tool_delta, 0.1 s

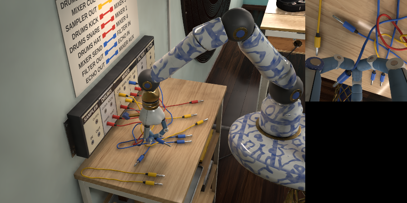R -38 810 957, 1 100 0, 44 0 90, 2, tips 0 -12 132, 8 5 132, -4 4 133. Base. Camera 896, -3 56 83, 100 5 0

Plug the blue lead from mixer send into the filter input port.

R518505456500498456498t500505497i495497496m506495494 B500500500
